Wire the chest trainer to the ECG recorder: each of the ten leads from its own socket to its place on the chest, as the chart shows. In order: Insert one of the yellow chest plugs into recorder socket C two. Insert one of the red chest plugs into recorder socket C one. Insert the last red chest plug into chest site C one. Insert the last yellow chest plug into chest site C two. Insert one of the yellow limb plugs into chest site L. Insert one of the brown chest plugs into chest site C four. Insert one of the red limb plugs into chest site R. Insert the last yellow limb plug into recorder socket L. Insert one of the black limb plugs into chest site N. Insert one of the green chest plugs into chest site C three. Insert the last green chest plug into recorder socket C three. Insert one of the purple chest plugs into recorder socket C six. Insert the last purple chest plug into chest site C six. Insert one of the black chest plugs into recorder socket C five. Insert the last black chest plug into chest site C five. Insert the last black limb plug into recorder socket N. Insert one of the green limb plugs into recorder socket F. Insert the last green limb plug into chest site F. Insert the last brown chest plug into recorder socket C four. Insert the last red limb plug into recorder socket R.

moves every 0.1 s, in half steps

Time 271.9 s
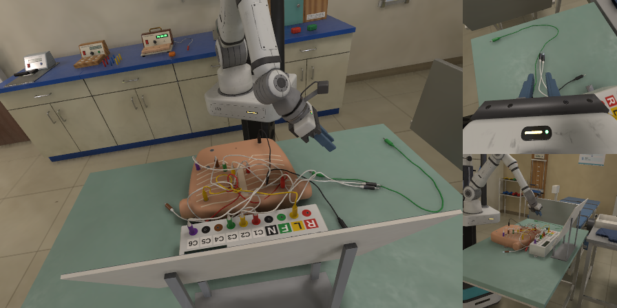C538 R557613389567573489484500401024e504498453

R567566478497520474500
R552586483498514484500
R536596489
R522588495
R518566496
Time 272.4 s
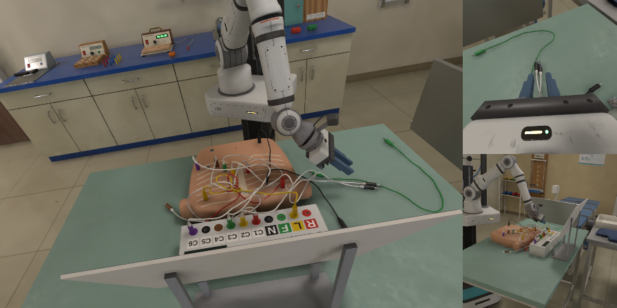C538 R569633385574564481474501404024e512514439

R510536498
hold
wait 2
R500500500
hold
hold
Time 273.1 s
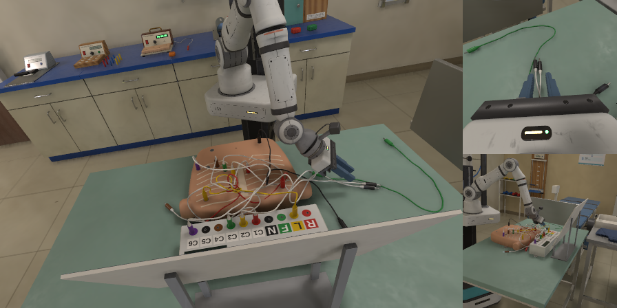C538 R571637385574564480474501404024e514517437

R520508505512500496495
R540516511526498493500
R546528513532498491500
R536532511530498491500
R520528507520500493500
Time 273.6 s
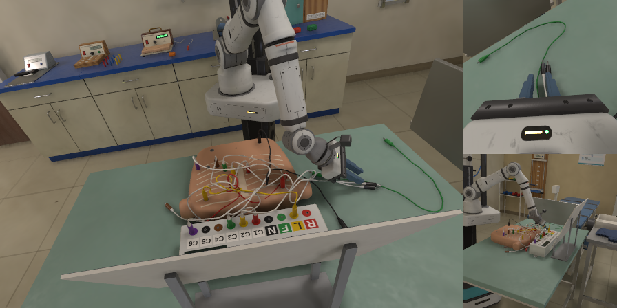C538 R579643387578562495475523406021e518524433

R510518502
R504510500
R500508500
R500506498
R500504496
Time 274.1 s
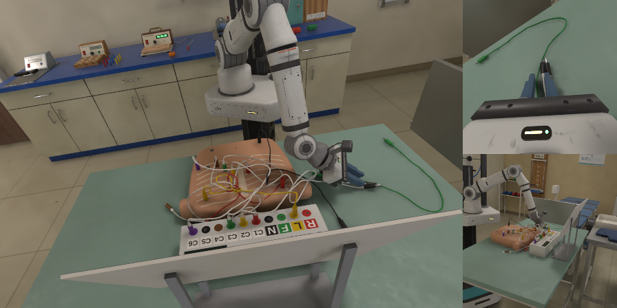C538 R580645387579562496475525406019e519528431

R498506492492500502500
R500506488484500504500
R506508488480500507500
R514504490480500507500
R520504493480500507500
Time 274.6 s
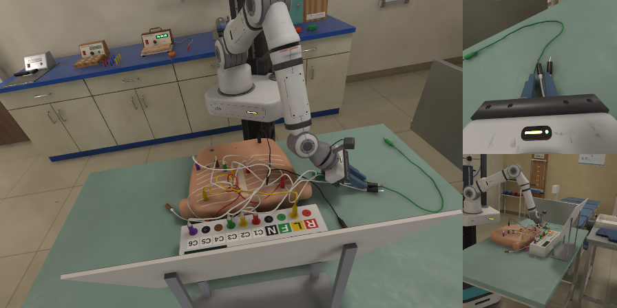C538 R581647384576564487475510404019e520527432

R526504495482500504500
R526502497486500504500
R522502499490500502500
R514502500
hold
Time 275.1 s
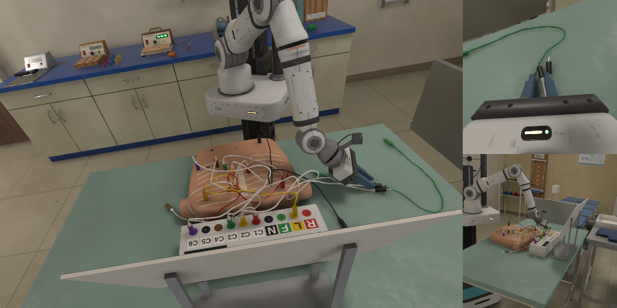C538 R586647384575564481475500403019e525527434

hold
hold
hold
R502500500500500500481
hold
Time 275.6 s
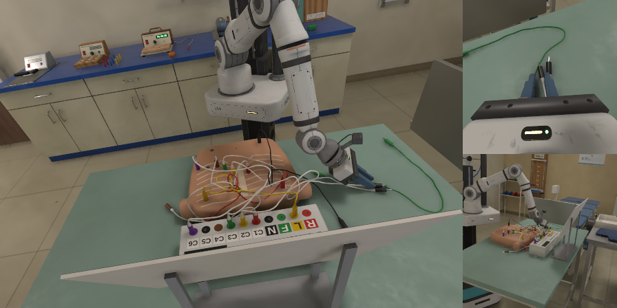C538 R586647384575564480474500403017e525527434

hold
hold
hold
hold
R500502502
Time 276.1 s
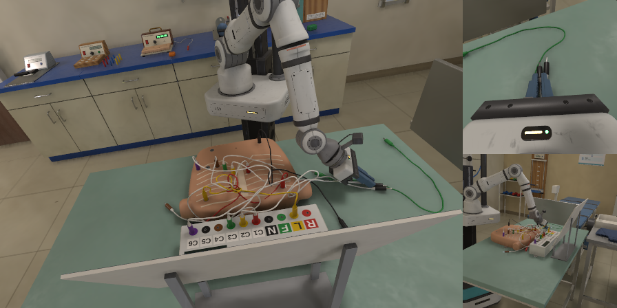C538 R586647384575564480474500403006e525527434

hold
hold
hold
hold
R500496500
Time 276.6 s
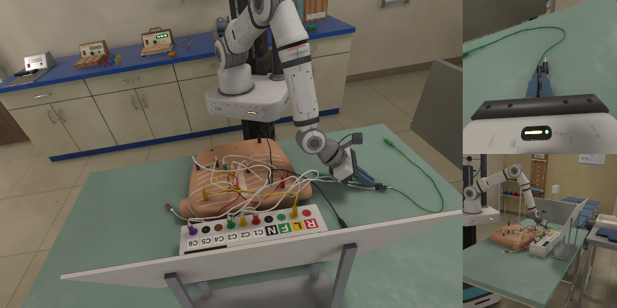C538 R586647384575563480474500403006e525527434

R500490500
R498480496
R496476492
R492480484
R489486476
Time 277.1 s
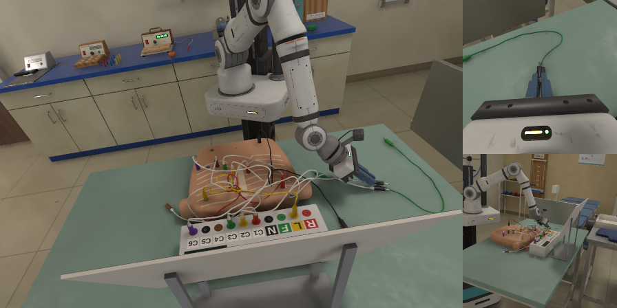C538 R585643382575564481475500403006e523524435

R487492468
R485496466
R485506468
R487512470
R491516478
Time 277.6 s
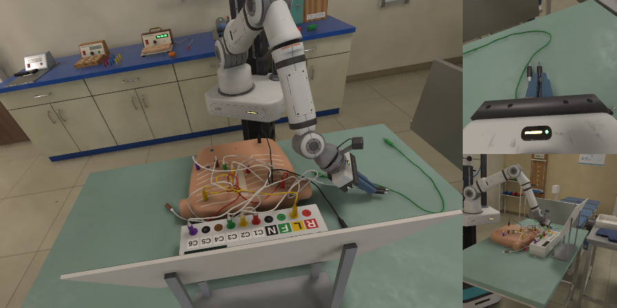C538 R582644374575564481475501403006e520527432

R494516486
R498516496
R500514498
R500510500
R500506502
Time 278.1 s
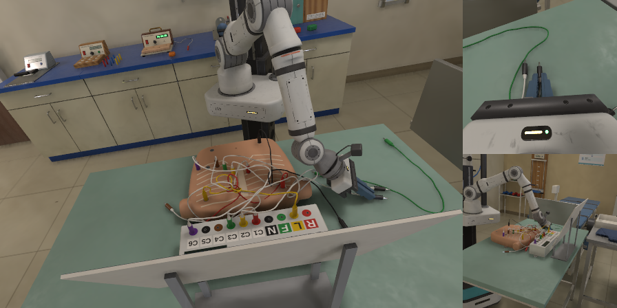C538 R581647373575564481475501403006e520531430

R500504502
hold
hold
R500504500502500502515
hold
hold
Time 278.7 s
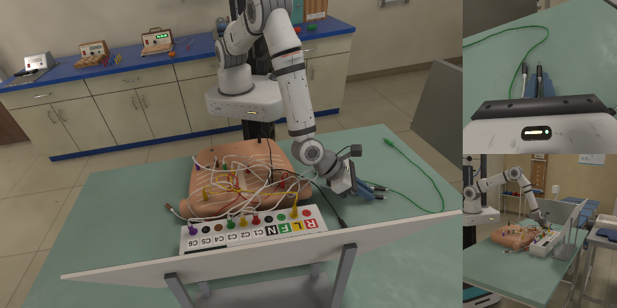C538 R581648373575564481474501403017e520531430

hold
R500498502
hold
R502498500
R508496498500496500500
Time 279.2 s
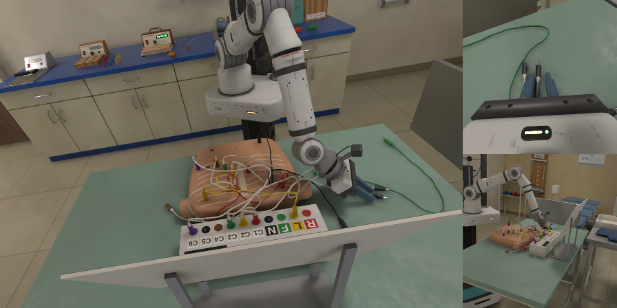C538 R581647373574564481474501403021e520531430

R514498496500494500500
R518500494
R518502496
R512500496
hold
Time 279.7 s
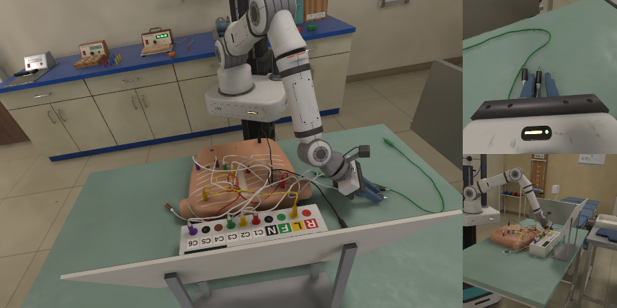C538 R585647371575564483477501403021e522532429

hold
hold
R502498500500506500500
R502500500500512500500
R504500502500512500500
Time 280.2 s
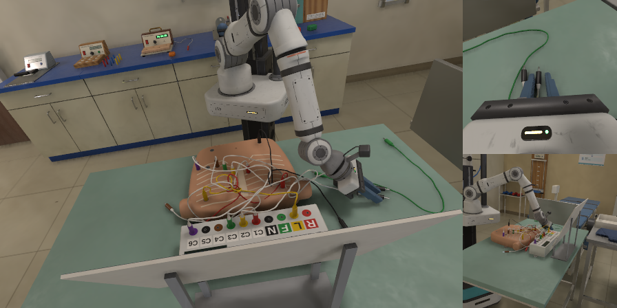C538 R585647371574564479472501404021e523532430

R506502502
hold
R502502502
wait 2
R500502500500500500479
hold
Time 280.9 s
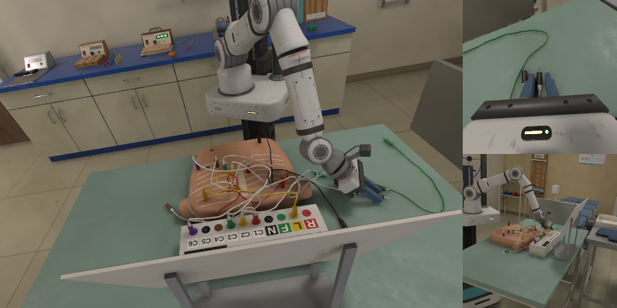C538 R586648372574564478471501404021e524532430

hold
hold
hold
R502502502
hold
hold
